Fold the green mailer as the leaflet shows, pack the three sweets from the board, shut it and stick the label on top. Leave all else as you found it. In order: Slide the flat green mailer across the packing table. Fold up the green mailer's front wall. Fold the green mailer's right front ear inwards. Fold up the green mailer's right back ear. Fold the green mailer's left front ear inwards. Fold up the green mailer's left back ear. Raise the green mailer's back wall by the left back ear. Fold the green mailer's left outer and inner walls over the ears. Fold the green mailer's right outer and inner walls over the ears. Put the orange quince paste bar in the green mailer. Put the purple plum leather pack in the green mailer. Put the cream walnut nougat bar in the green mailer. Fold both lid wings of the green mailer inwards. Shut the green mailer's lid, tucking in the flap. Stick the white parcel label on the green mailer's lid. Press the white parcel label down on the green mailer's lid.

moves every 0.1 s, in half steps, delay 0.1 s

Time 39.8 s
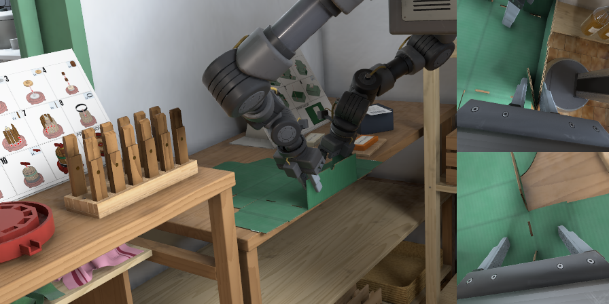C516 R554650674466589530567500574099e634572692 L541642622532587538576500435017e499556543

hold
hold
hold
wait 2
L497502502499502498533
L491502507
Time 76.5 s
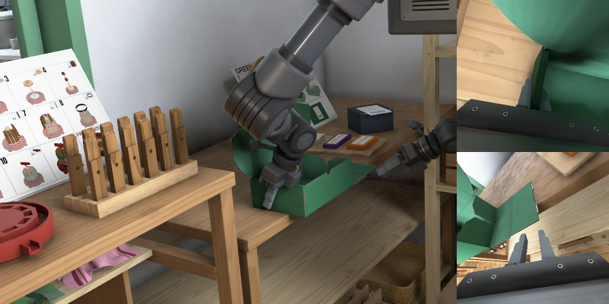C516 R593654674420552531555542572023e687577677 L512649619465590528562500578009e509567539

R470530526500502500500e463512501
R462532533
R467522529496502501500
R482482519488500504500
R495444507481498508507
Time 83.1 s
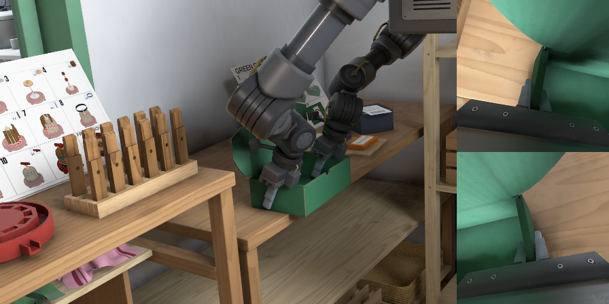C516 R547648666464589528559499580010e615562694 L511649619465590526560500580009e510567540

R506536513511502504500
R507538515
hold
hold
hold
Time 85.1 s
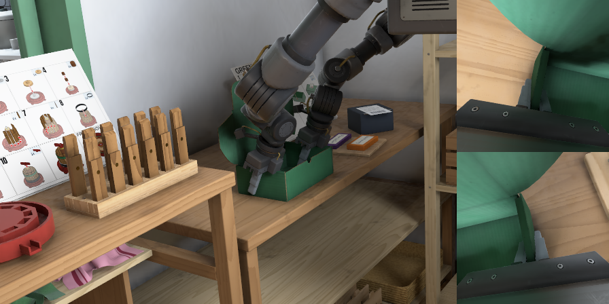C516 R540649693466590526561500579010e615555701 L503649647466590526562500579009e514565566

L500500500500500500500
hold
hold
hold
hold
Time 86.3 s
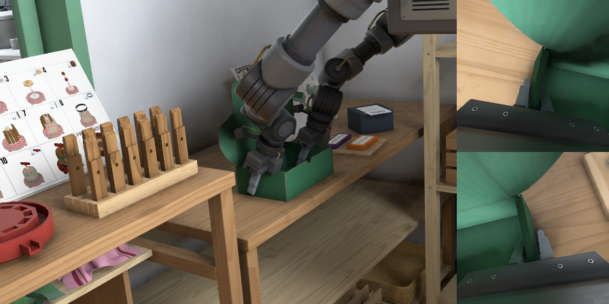C516 R540649692466590527562500579024e615555701 L503648647466590527562500579022e514565566

hold
R505476493 L505476496501500502500
R514434489501500502540 L515438490501500502512
R525410493503498500540e524472537 L519410482
R537414499502496499533e528468539 L520400477e498506478
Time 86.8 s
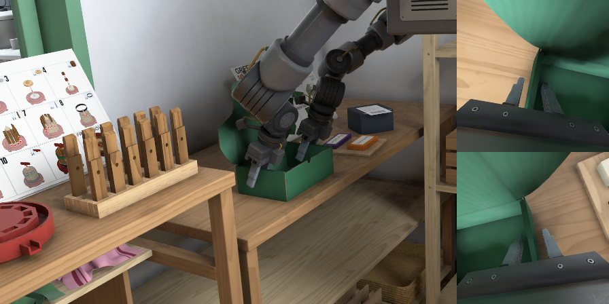C516 R542640691465590527562500579046e618554704 L505640645466590527562500579036e513565563

R535440506500486497500e529470536 L517418479501510502500
R525468509501474494500e528472532 L508444484503524500500
R517488509501466494500e524474527 L506462485503532500500
R516492510501462494500 L505462483504536499500
R519492511501462494500 L508464481504536499500
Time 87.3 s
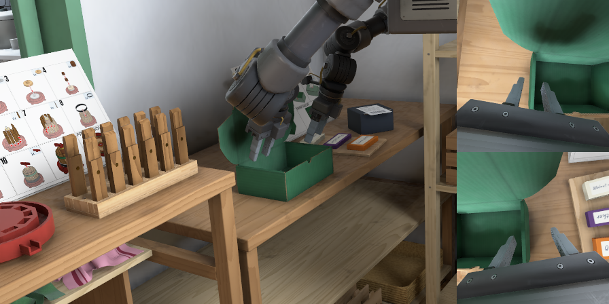C516 R550629693464591520544497590072e625546713 L509622641471589535575498566036e510564556

R521492511501464494500 L508460481506536501500
R524496514501464494500 L509460480506536501500
R525496519501464494500 L508460481504536499500
R526496517501464492500 L508462481504536499500
R525496516501464492500 L508460481504536499500
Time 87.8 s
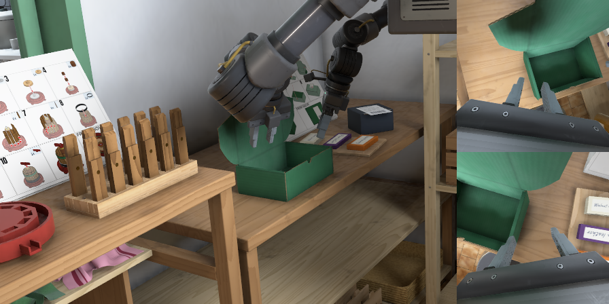C516 R556627697463593509511495599072e632540719 L511612635485587547593496537036e502559544

R525496519501464494500 L507460479504536499500
R526496517501464494500e518474516 L507460479504534499500
R526496517501464494500e514474514 L509460480506534501500
R526496517501464494500e513476513 L508460481506536501500
R526498517501464494500 L506472485504526499500
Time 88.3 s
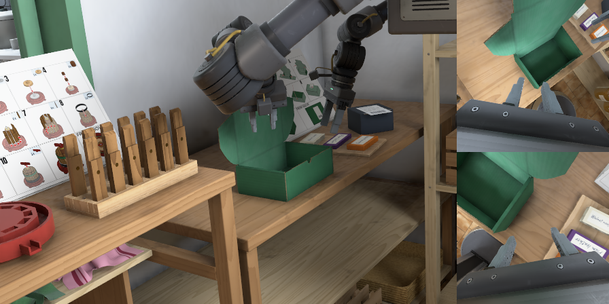C516 R563626701468595498477494597072e637534723 L513601630501585553600495505036e496552535

R524496517501464494500 L502488493502512499500
R525496519502464493500
R526496517502464493500
R526498517499464493500
R525498519499464493500
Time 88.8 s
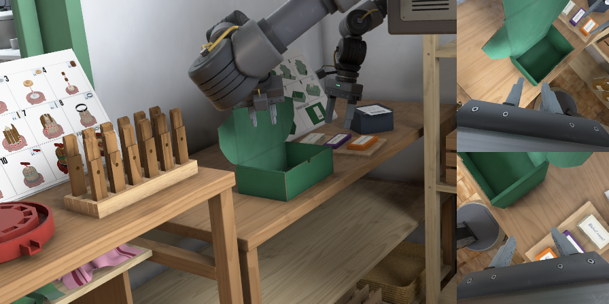C516 R570625706476596489445496584072e639529726 L514598629506584554600495496036e494550533

R524498517501464494500
R522498518501464494500
R526500520502464493500
R526502523502468493500
R538508539502476496500
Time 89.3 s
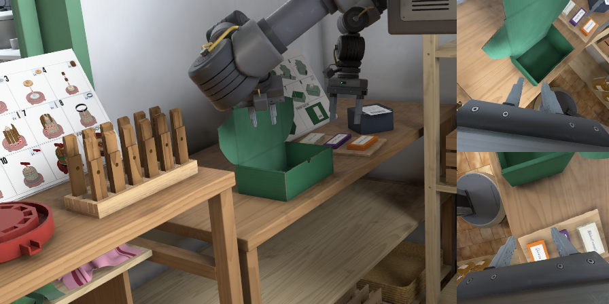C516 R576625711486598483421499561072e638525727 L514598628506584554600495496036e494550533

R556518561e532490508
R568526576
R566530580
R563532580
R562532578
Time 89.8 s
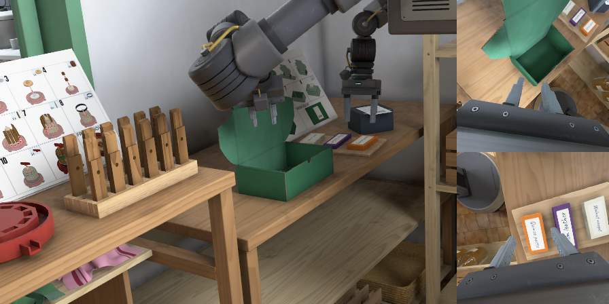C516 R592631729488598482416500555072e645523728 L514598629506584554600495496036e494550533

R546522558
R522510528
hold
hold
R499500498
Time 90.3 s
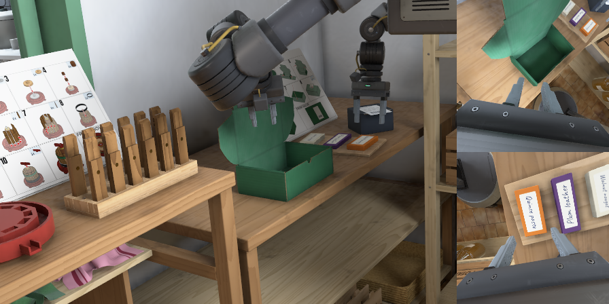C516 R599635739488598483416500555072e648525728 L514598629506584554600495496036e494550533

hold
hold
L502500499
L500500497
hold
hold
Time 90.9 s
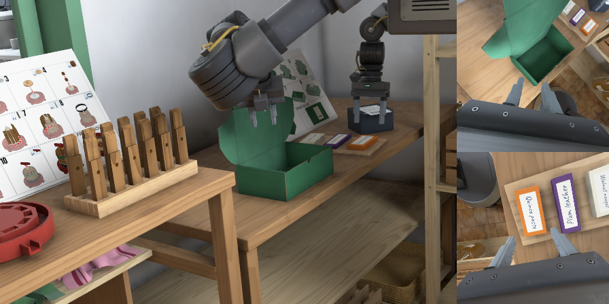C516 R599635739488598483416500555072e648525728 L514598628506584554600495496036e494550533

R496502495500500500506
R481520476
R465538456500502500500
R464546455
R475542469500502500500
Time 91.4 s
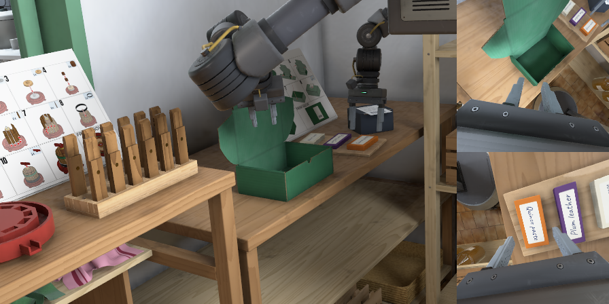C516 R595639734488598483417500555078e645529726 L514598628506584554600495496036e494550533

R488542484
R498538494
R502522499
R500506500
hold
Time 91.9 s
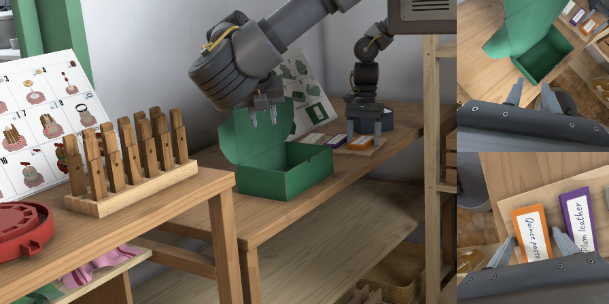C516 R592649730488598483417500556078e640536723 L514598628506584554600495496036e494550533

R500500500500500500497
hold
hold
R500500500500500500497
hold
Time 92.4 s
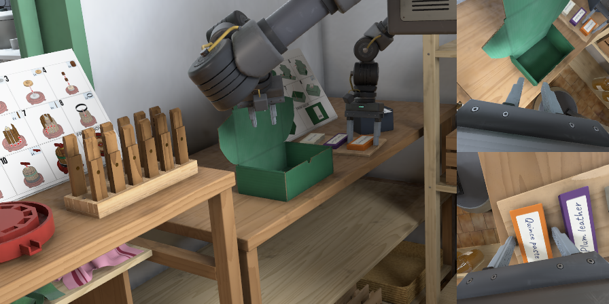C516 R592649730488598483417500556072e640536723 L514598628506584554600495496036e494550533

R500498500500500500497
hold
R500500500500500500497
hold
R502500499500500500497
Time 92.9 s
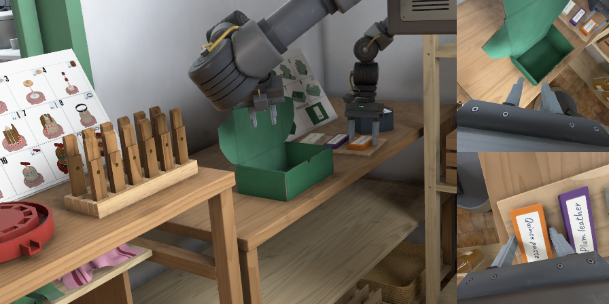C516 R592649730488598483417500556066e640536723 L514598628506584554600495496036e494550533

hold
R500500500500500500497
hold
R500500500500500500497
hold
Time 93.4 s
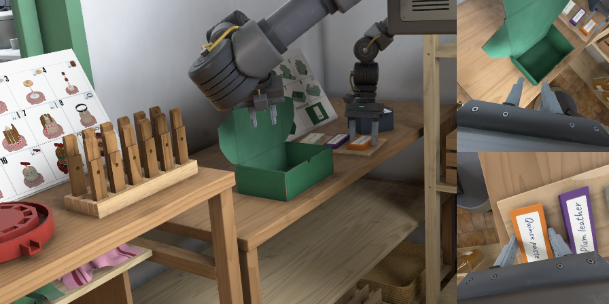C516 R592649730488598483417500556058e640536723 L514598628506584554600495496036e494550533

R500498500500500500497
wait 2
R500494500
R499468498e510472513
R495438494e522452521
R483426478500502500500e519452521
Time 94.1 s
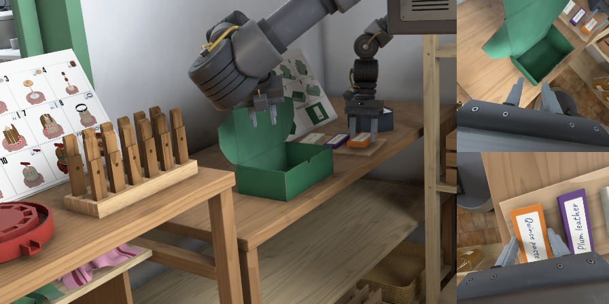C516 R592644730488598483417500556057e641534724 L513598628506584554600495496036e494550533

R468430456e508462514
R452434439500502500500e492470509
R444444429500504500500e477480503
R438456424e459490497
R432468424499504498500e446500489
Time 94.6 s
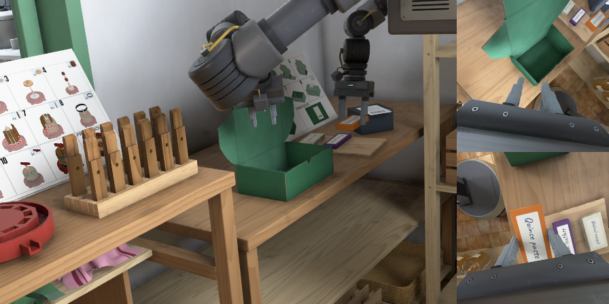C516 R581627716488598484419499558057e641524727 L514598628506584554600495496036e494550533

R425482424e432506482
R422494424e427514476
R420498425e420516469
R420500425498502501500e419514465
R420500428
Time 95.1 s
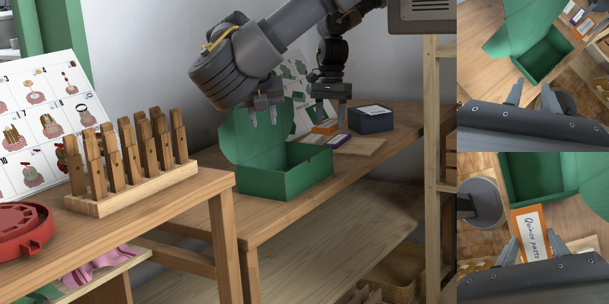C516 R560624695488598483420500560057e623527722 L513598628506584554600495496036e494550533

R420500425
R422500427
R420500425500502500500
R420500425
R425500431
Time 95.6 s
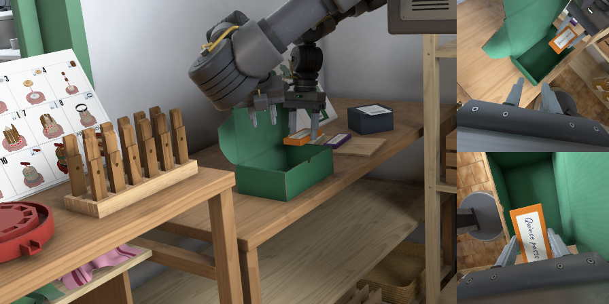C516 R539625676488598483421501561057e601530708 L514598628506584554600495496036e494550533

R452498456
hold
R501498502
hold
hold
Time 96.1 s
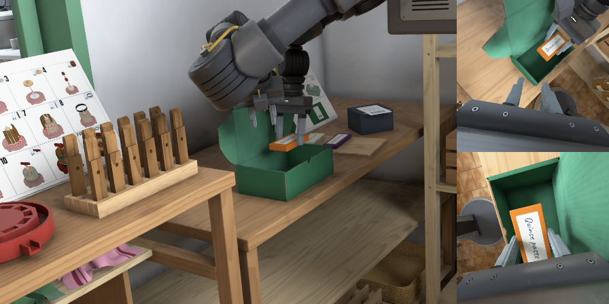C516 R531625668487598483421500561057e591531699 L514598628506584554600495496036e494550532

hold
R500530500e497512490
R503562500e495530478
R503576500e496542470
R503574500e497542467
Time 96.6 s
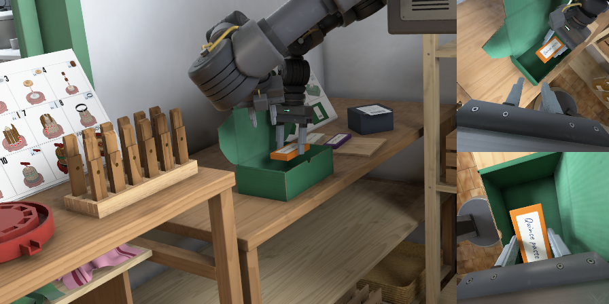C516 R531633668488598483421500561057e591534697 L514598628506584554600495496036e494550532

R502566499
R502560499
R500544500
R500528500
R501512502
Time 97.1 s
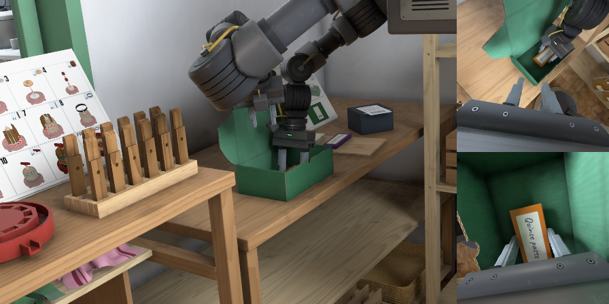C516 R531648668488598483421501561057e589544688 L513598628506584554600495496036e494550532

hold
hold
hold
R499498498501500502516
hold
R500500500
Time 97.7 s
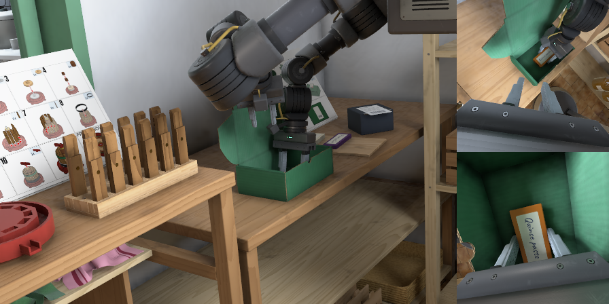C516 R531650668487598483421500561057e589545687 L514598628506584554600495496036e494550532

hold
R500494500
R500456500
R501416502
R505398506
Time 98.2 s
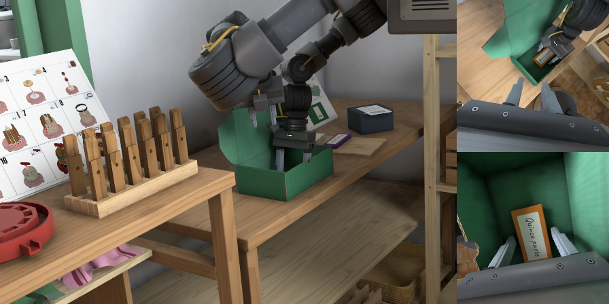C516 R531647668487598484421499561073e590544689 L513598628506584554600495496036e494550532

R513402513499500498497e513440556
R530422538500498497500e526444559
R549450558502496496497
R560476575503494495500
R566492580505494496500
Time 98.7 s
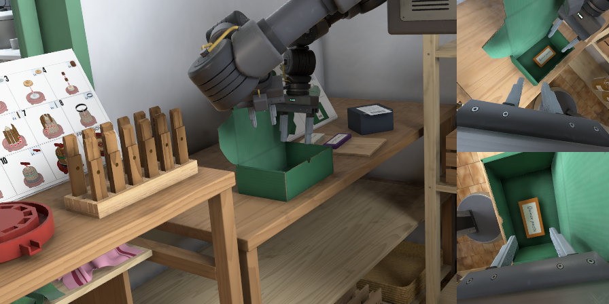C516 R537625675488598485420499560067e597530705 L513598628506584554600495496036e494550532

R567498585503494498500
R565500582503492498500
R565500579505492496500
R566500580505494496497e553480535
R565502582505494496500e552482530
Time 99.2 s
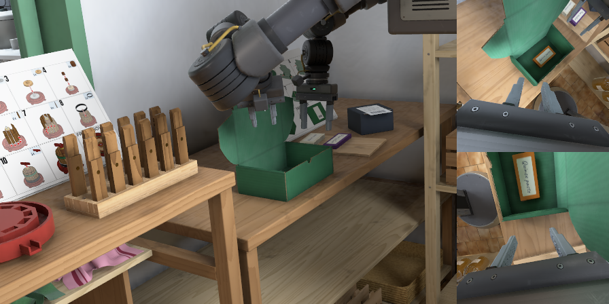C516 R554624697491599488416499555067e613526717 L514598628506584554600495496036e494550532

R562504581503494498500e548484526
R560512582503494498500
R553522583503496498500
R545538582
R539546584
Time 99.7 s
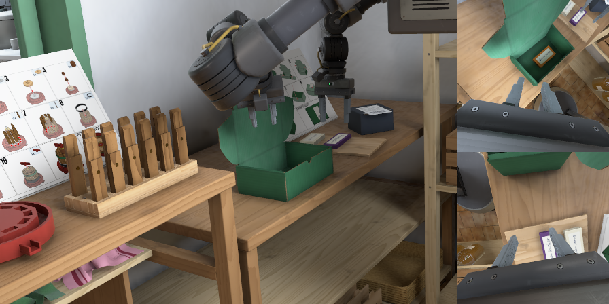C516 R571626719494599491414500550064e625523724 L514598628506584554600495496036e495550532

R533552581
R531552575
R519532546
R506510518
hold
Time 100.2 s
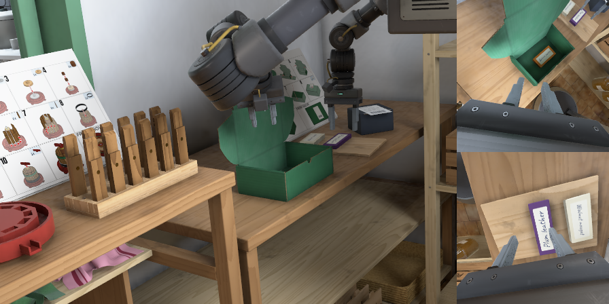C516 R579638738495599491414500550064e624530721 L514598628506584554600495496036e495550532

hold
hold
R484516512
R471532521
R474536515
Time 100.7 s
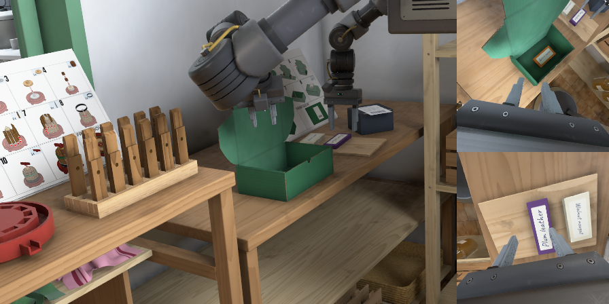C516 R578639740495599491414500550064e622531720 L514598628506584554600495496036e495550532

R485528507
R497528502
R501526502 L503498500
R503516500
hold
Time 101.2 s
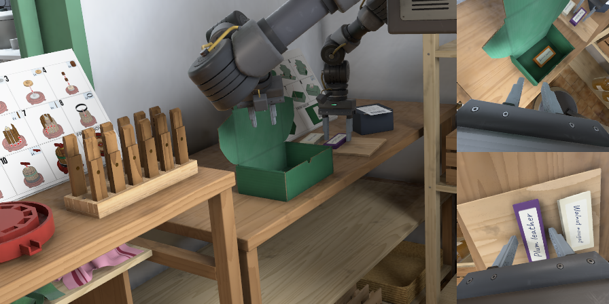C516 R575648742495599491414500550064e611541709 L514598628506584554600495496036e495550532

hold
R499500498500500500497
hold
hold
hold
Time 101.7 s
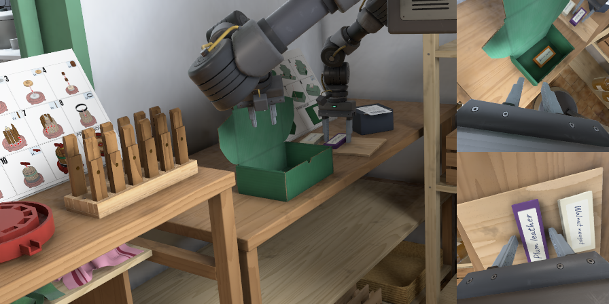C516 R574648742495599491414500550064e610541709 L514598628506584554600495496036e495550533

hold
hold
R500500500500500500497
hold
R502500499500500500497
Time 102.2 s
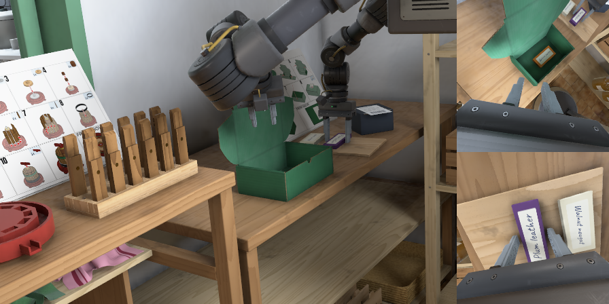C516 R574648742495599491414500550058e610541709 L514598628506584554600495496036e495550533

hold
R501500502500500500497
hold
R500500500500500500497
hold
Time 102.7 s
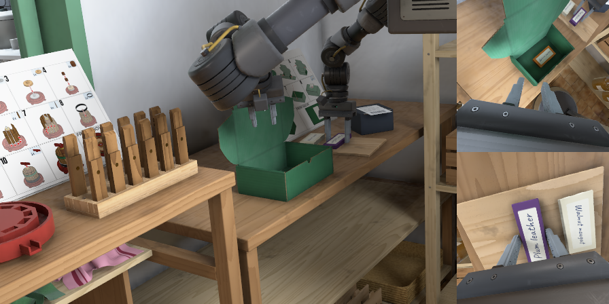C516 R574649742495599491414500550049e610541709 L514598628506584554600495496036e495550533

R500498500500500500497
hold
R500500500500500500497
hold
R502496496
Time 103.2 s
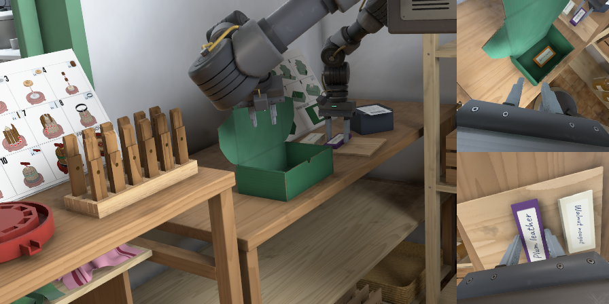C516 R574648742495599491414500550046e610541709 L514598628506584554600495496036e495550533

R507474487
R510446477
R502430458501502502500e569434565
R490430436500506500500
R481432421498508501500
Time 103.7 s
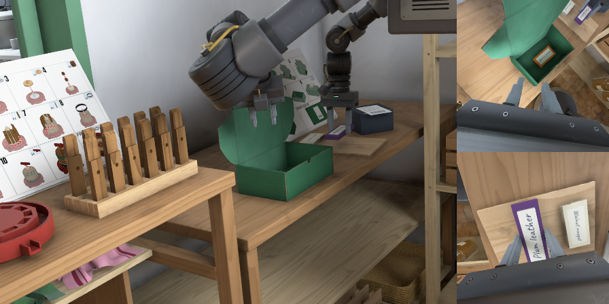C516 R575638735494600492414500551046e622531719 L514598628506584554600495496036e494550533

R473438417498508501500
R465450413499506498500
R455462411499506498500
R446480413
R437494414498504501500e438508473
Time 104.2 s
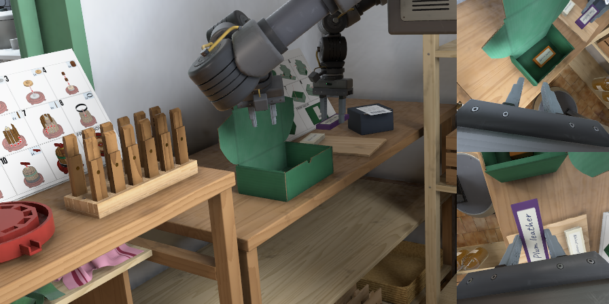C516 R566624713494599492418499557046e624524723 L514598628506584554600495496036e494550533

R435500414
R433500415500502500500
R434502417499504498500
R434500417
R434500417500502500500
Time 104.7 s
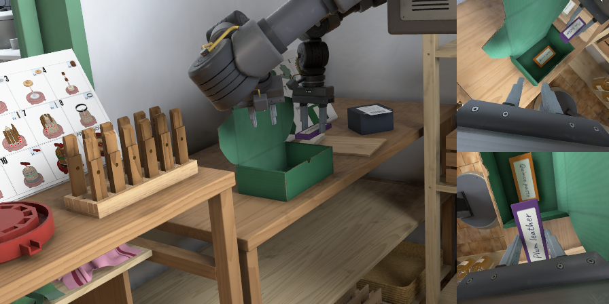C516 R548624690494599491419500559046e606528713 L514598628506584554600495496036e494550533

R434500417500502500500
R434500417501504502500
R439500423e436502436
R463500450
R488500484
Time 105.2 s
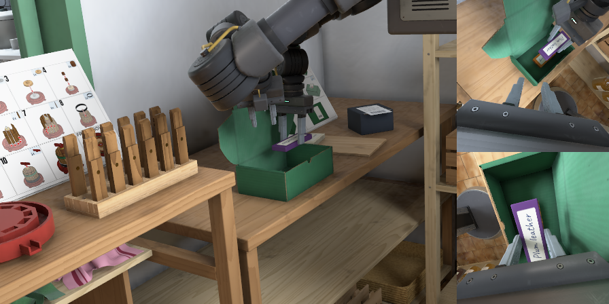C516 R533625670494599492421500561046e588530697 L513598628506584554600495496036e494550533

R501500502
hold
hold
hold
R499536498
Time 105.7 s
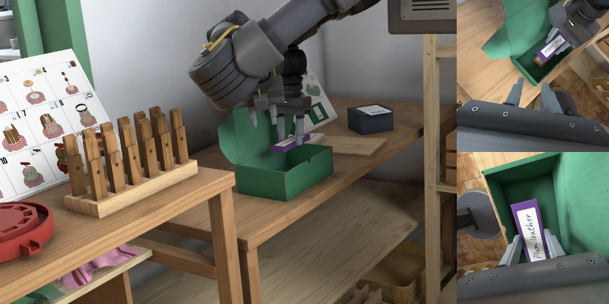C516 R531625668493599492421499561046e587530695 L514598628506584554600495496036e494550533

R500572500
R503586500
R500578500
R502560499
R500536500500500500500
